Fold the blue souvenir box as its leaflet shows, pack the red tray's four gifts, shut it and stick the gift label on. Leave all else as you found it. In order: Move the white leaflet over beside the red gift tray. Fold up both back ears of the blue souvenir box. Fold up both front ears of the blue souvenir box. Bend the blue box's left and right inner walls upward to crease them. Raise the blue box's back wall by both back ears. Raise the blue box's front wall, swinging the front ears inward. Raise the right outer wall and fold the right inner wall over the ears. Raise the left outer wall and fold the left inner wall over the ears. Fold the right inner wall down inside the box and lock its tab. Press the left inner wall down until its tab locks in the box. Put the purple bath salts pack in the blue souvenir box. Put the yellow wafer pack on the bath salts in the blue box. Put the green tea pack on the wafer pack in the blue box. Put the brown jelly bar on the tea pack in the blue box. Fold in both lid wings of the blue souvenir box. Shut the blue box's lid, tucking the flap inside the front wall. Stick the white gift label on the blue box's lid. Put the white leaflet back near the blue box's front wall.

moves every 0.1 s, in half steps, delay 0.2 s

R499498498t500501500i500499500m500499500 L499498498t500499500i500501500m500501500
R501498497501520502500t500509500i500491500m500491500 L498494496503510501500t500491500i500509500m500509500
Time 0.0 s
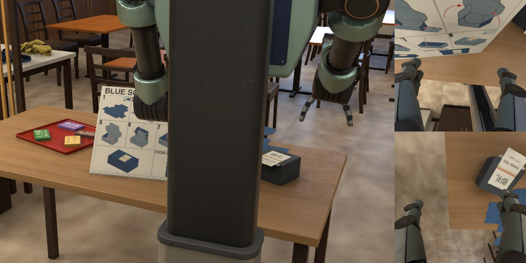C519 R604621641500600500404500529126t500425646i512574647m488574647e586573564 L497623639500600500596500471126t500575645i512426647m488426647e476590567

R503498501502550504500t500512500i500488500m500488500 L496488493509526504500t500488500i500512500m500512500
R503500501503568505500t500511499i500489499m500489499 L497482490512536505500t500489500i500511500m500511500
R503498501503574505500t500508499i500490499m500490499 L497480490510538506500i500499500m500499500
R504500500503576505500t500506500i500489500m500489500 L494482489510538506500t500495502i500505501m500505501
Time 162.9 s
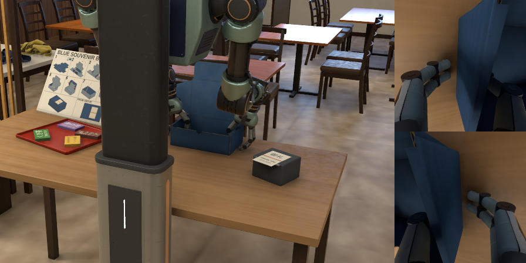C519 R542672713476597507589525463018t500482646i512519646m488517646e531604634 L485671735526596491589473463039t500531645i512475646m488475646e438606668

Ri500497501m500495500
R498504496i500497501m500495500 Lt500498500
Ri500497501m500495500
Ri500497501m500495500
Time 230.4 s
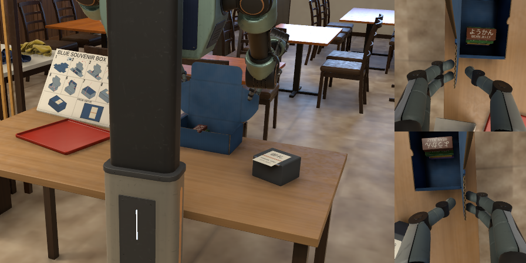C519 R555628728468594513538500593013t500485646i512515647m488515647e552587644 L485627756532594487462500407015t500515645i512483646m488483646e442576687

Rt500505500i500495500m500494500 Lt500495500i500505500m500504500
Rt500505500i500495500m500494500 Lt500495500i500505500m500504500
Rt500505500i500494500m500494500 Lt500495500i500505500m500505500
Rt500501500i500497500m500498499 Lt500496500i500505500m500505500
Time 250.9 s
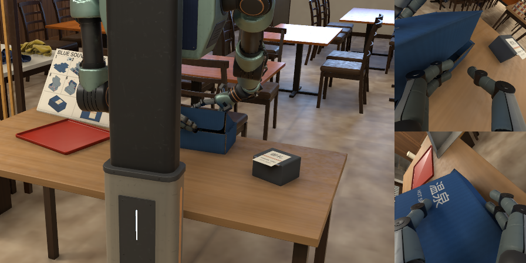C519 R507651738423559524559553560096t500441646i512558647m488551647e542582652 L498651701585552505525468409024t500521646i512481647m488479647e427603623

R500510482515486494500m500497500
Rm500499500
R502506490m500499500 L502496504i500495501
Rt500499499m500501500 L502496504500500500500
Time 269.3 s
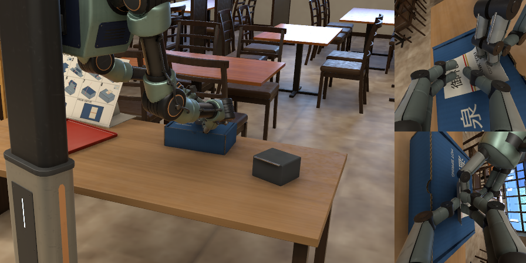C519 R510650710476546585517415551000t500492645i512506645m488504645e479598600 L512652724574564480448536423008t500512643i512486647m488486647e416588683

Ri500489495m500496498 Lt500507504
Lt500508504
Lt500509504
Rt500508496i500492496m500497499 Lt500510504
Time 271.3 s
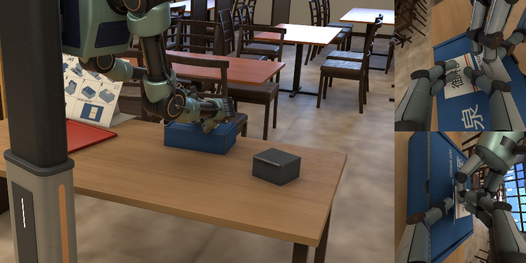C519 R511648711476546586517415550019t500479646i512516646m488515646e478598600 L513652725575563480448537423011t500514645i512486647m488486647e416587684

R500492491
R502492487t500506498
R502494483 Lt500513504
R503494480t500507498 Lt500512504
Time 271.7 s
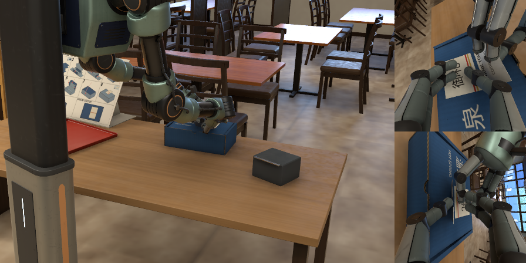C519 R511648710476546586517415550020t500479647i512516646m488515646e478599599 L513652724575563479448536423013t500516645i512486647m488486647e416587684

R505496479t500508497 Lt500510503
R508496480t500509497 Lt500508503
R509494477
R510494472t500510496 Lt500506502
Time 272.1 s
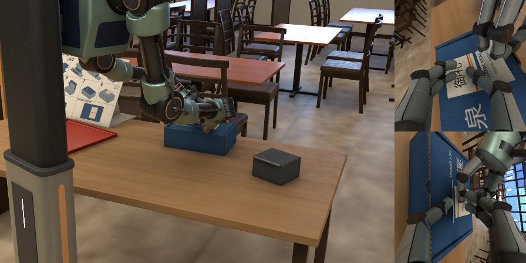C519 R511648707476546586517415550020t500479647i512516646m488515646e477600597 L513652724575563479448536422015t500519646i512486647m488486647e416587684

R509490466t500510495 Lt500504502
R509484461t500511495 Lt500503501
R510476459 Lt500502501
R514472459t500502499 Lt500502501
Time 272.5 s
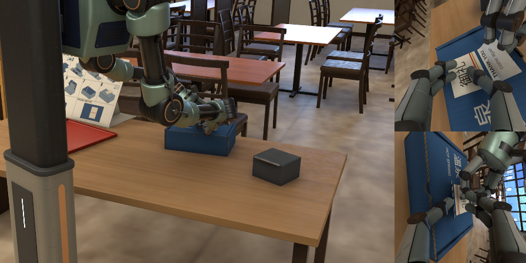C519 R512645700476545586517415550011t500487643i512516646m488515646e477601592 L513652723575563478448535422015t500518646i512486647m488486647e416587684

R525468466t500496502
R542466471t500494503 Lt500503501
R550468474 L492510506t500503501
R550472478 L492502506t500502501
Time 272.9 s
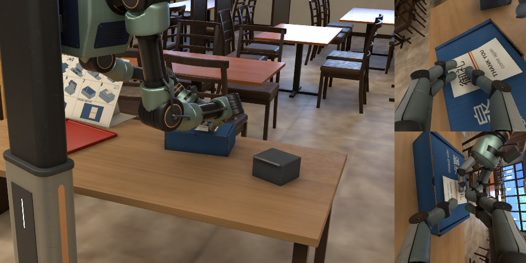C519 R518639693476546586517415550013t500485644i512516646m488515646e480602584 L513652723575563479448536423013t500516646i512486647m488486647e417587684

R532480488 L492488502
L491476496
L490474476t500499500
L484486456t500498499
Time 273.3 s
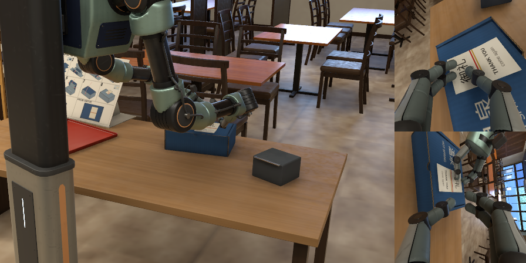C519 R525635690476546585517415550015t500483645i512516646m488515646e486601581 L512650724574564480448536423014t500518647i512486647m488486647e414590681

L483496450
L485500458t500498499
L491502473
hold
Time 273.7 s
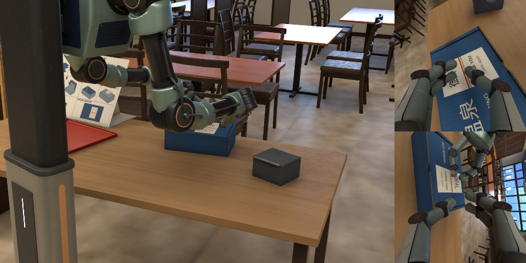C519 R525635690476546586517415550015t500483645i512516646m488515646e485601581 L509648713574564480448536423012t500516646i512486647m488486647e410595671

hold
hold
hold
hold
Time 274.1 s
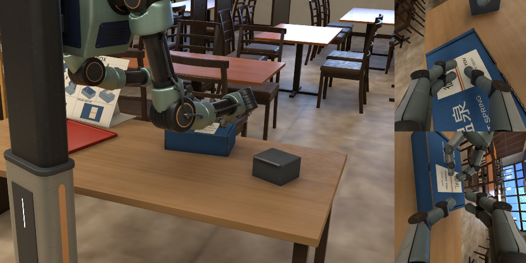C519 R525635690476546585517415550015t500483645i512516646m488515646e485601581 L509649713574564480448536423012t500515646i512486647m488486647e410595670

hold
hold
R497498499
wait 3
L497502486499496498500
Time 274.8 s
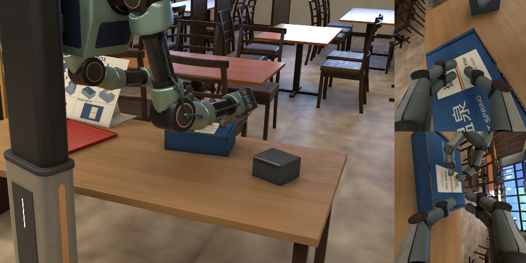C519 R525635690476546585517415550015t500483645i512516646m488515646e485601581 L509649713574564480448536423012t500515646i512486647m488486647e410595670

L495506473496494497500
L495506469494494497500
L495506473495496494500
L496512484
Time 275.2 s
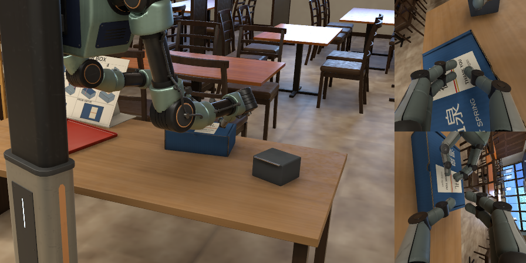C519 R525635690476546586517415550015t500483645i512516646m488515646e485601581 L508650709576563481451535420012t500515646i512486647m488486647e408597666

L497516495499498498500
L499514498
L499512498
L497510499
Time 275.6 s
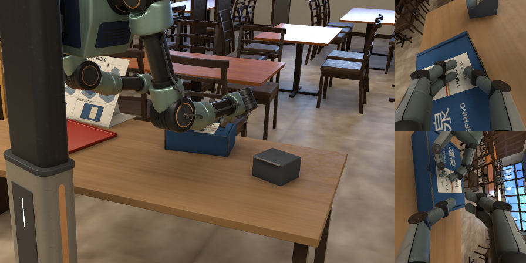C519 R525635690476546585517415550015t500483645i512516646m488515646e485601581 L508653707577561481453535419011t500514645i512486647m488486647e407597664

Lt500502501
Lt500503501
L498508501
Lt500504502
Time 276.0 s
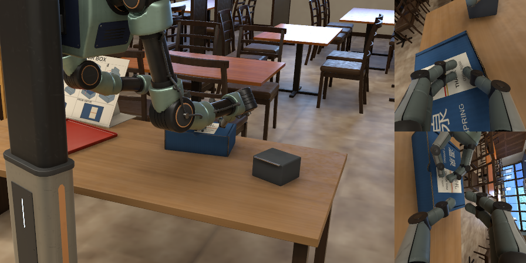C519 R524635690476546586517415550015t500483645i512516646m488515646e485601581 L508653707577560481453535419010t500513644i512486647m488486647e407597665

Lt500504502
R503500496498502501500t500495500i500504500m500505500 L498506501500500500500t500509502i500495500m500495500
R522504473491512509500t500488500i500512500m500513500 L498490501500502500500t500520502i500487500m500487500
R545506447485522519500 L495470503500502500500t500531500i500480500m500479500
R553504434483528523500 L480454513505496504500t500531499i500482500
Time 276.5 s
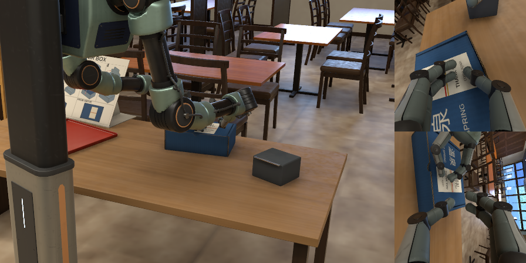C519 R527636688478548585521417552025t500478645i512520646m488520646e486601579 L508652707577560480453534419020t500519645i512482647m488482647e407597665

R551502430483530523500t500497500m500503500 L461446529509490509500t500511499
R547498430483532523500 L442442549507492510500t500498500
R548494432481534524500 L427442568502496508500t500493501
R547492435483536524500 L424442574498498510500t500495500
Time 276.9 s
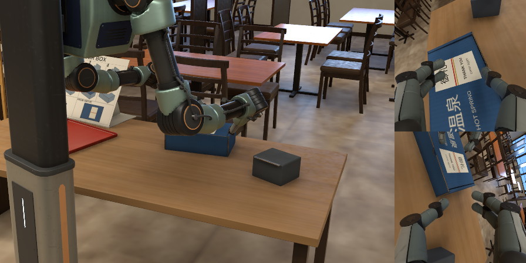C519 R540637671489557581551433554039t500471645i512528646m488528646e492600566 L498640716574565487454535418059t500541645i512464647m488465647e402599664

R546488437485536524500 L426444575497496511500t500497500
R543484435486536525500 L427444572496496513500
R540480434486538525500 L425442568496496513500
R536474436487540527500 L423440569496496513500
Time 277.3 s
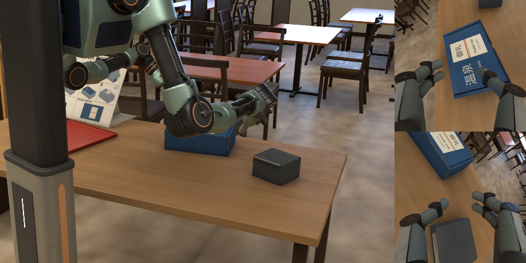C519 R550634656499565576575451544040t500471645i512528646m488528646e499595553 L482628732569572487454529416056t500537646i512464647m488464647e392598678

R532472440489540526500 L424444571498496513500
R526470446491540525500 L422448575498496513500
R520466451492540524500 L422452575497496515500
R514464454493540526500 L420456576497496515500
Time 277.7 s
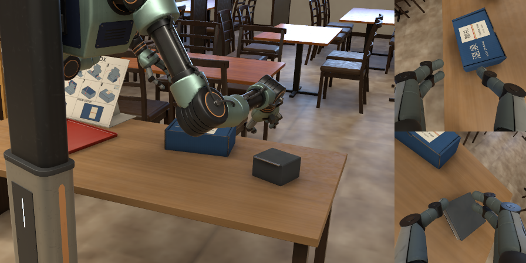C519 R557629645506571570591467525040t500471645i512528646m488528646e506585539 L468618746563577487454523414056t500537646i512464647m488464647e382592694

R510464459495540525500 L419460574496496513500
R503464462496540527500 L419460574498496513500
R496462466496540527500 L420460576498496513500
R490464472496540527500 L420462576496496513500
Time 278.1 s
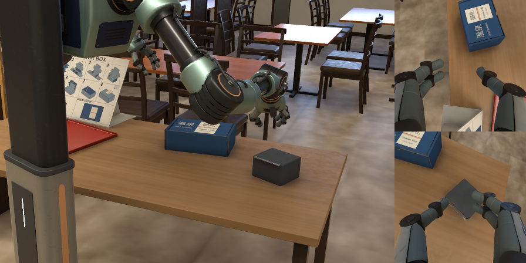C519 R559622636512576564599487497040t500471645i512528646m488528646e514572528 L450609763554583487454516412056t500537646i512464647m488464647e375581707

R485466476497538529500 L421462573497496515500
R478468480497538529500 L421462573498496514500
R473470483499538528500 L424462571498496513500
R472476485499532523500 L435466561499496512500
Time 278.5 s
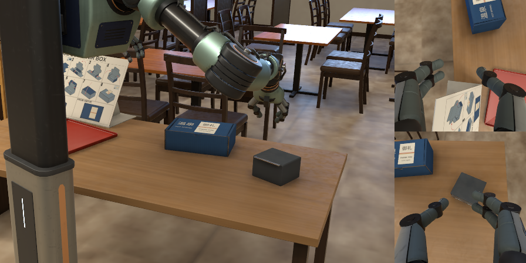C519 R556614630514581558593509465040t500471645i512528646m488528646e522554522 L431600782545588486456508411056t500537646i512464647m488464647e374569718

R476484488499524519500 L449476545498498510500
R478486489498522517500 L455480539500498509500
R481488490498518514500e540402529 L465482532499498507500
R486492494e529428525 L482488516
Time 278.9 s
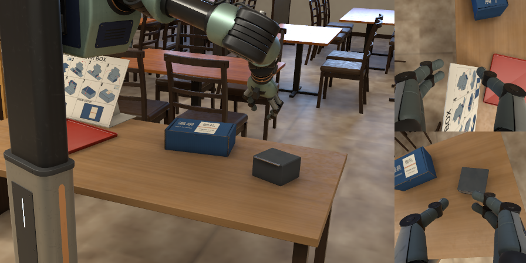C519 R551611629513583554584520449040t500471645i512528646m488528646e530536523 L421595792540591485457504410056t500537646i512464647m488464647e377557725

R494496497499502503500e511474512 L493494504501500502500
hold
hold
hold
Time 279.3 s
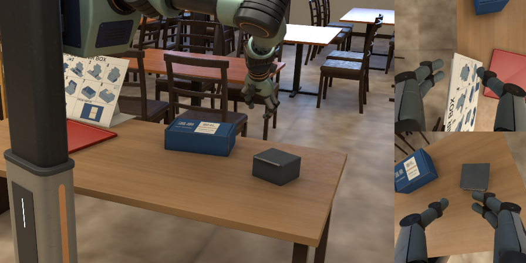C519 R550611629512584553581522446040t500471645i512528646m488528646e534527526 L418594795538591485457503410056t500537646i512464647m488464647e378554726

hold
B500505499
B499516498
B498530495
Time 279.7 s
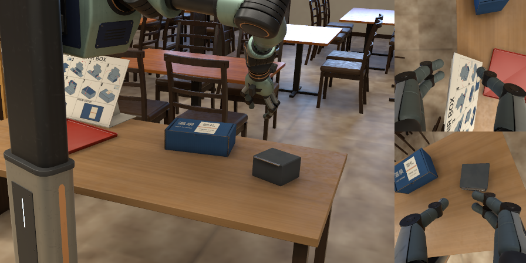C519 R550611628512584553581522446040t500471645i512528646m488528646e533527526 L418594794538591485457503410056t500537646i512464647m488464647e378554727

B498542493
B498552492
B497558492
B497561491
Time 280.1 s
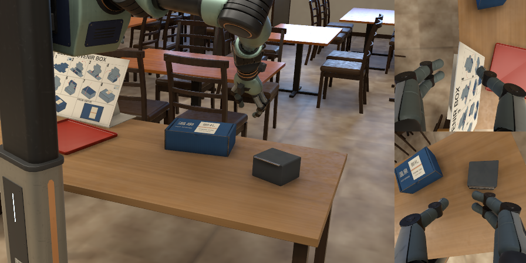C519 R537611636513584553580523445040t500471645i512528646m488528646e518527535 L409594805538591485456503410056t500537646i512464647m488464647e367554738

B497560490
B497553491
L505496493 B497546493
B498535495
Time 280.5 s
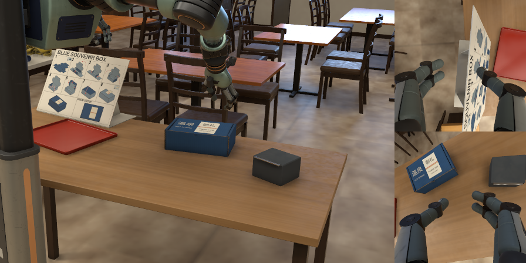C519 R517610650515584552579522442040t500471645i512528646m488528646e496527548 L393595822538591483453503412056t500537646i512464647m488464647e351554755

B499521496
B500508498
hold
hold
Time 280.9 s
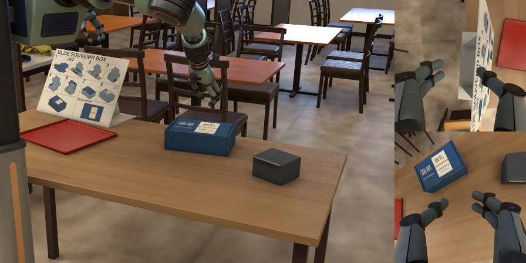C519 R509610655516584552578522441040t500471645i512528646m488528646e487527553 L387595829538591483452503412056t500537646i512464647m488464647e345554762

hold
hold
hold
hold
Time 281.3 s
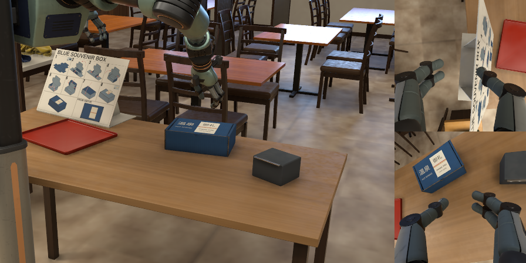C519 R511611654515584553578523441040t500471645i512528646m488528646e488527553 L389594827537591483452503412056t500537646i512464647m488464647e345554762

hold
hold
L501500493t500499500i500501500m500501500
L495522482493500504500t500491500i500509500m500509500
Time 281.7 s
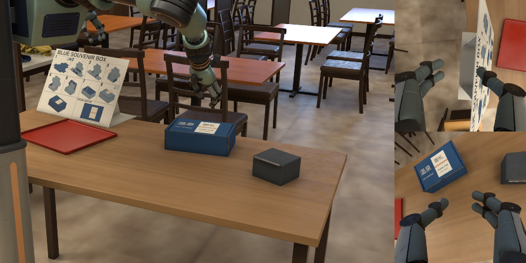C519 R510611655516584552578522441040t500471645i512528646m488528646e488527553 L388594828537591483452503412056t500537646i512464647m488464647e345554762

L486546473488500506500t500496500i500503500m500503500
L484558470484500508500t500486497i500511498m500511498
L483558468484500508500t500495500i500505500m500505500
L487550471486500507500t500496500i500505500m500505500
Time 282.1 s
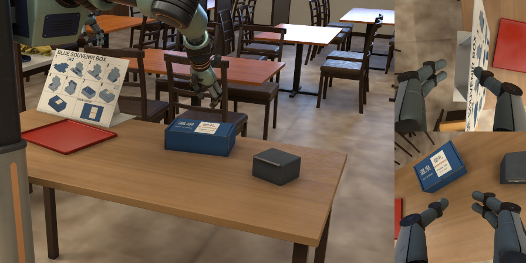C519 R510611654516584552578522441040t500471645i512528646m488528646e488527553 L386603823533591476452494412043t500530645i512470646m488470646e345557761

L487544475489500508500t500494499i500505499m500505499
L489536479492502506500t500482494i500514496m500514496
L490530481495502503500t500501501i500500501m500500501
L492518489i500496502m500496502
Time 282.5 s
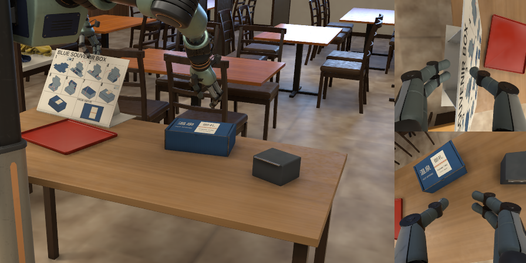C519 R510611654516584552578522441040t500471645i512528646m488528646e488527553 L384613818528590468452484414023t500519643i512479645m488479645e346559760

hold
hold
Li500499500
hold
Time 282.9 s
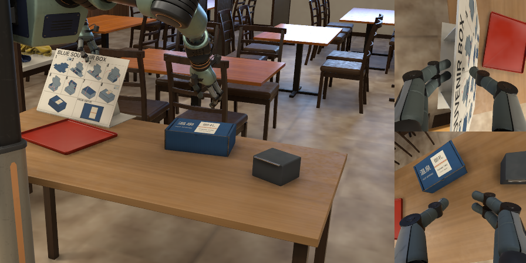C519 R510611654516584552578522441040t500471645i512528646m488528646e488527553 L383616817528590467452483414033t500526646i512475647m488476647e346560760

hold
Lt500494500i500506500m500506500
hold
Lt500494500m500506500
Lt500494500i500506500m500506500
Lt500494500i500506500m500506500
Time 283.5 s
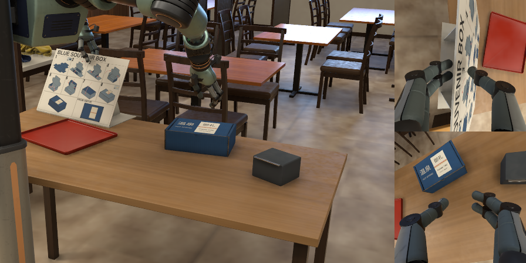C519 R510611654516584552578522441040t500471645i512528646m488528646e488527553 L383616817528590467452483414022t500520646i512480647m488481647e346560760

Lt500494500i500506500m500506500
Lt500494500i500506500m500506500
Lt500494500i500506500m500506500
Lt500494500i500506500m500506500
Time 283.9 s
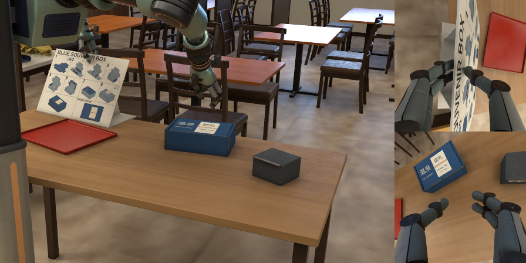C519 R510611654516584552578522441040t500471645i512528646m488528646e488527553 L383616817528590467452483414007t500512646i512488647m488488647e346560760

Lt500499500i500506500m500506500
Lt500497499i500503499m500503499
Lt500490495i500507496m500506497
Lt500483491i500511494m500509494
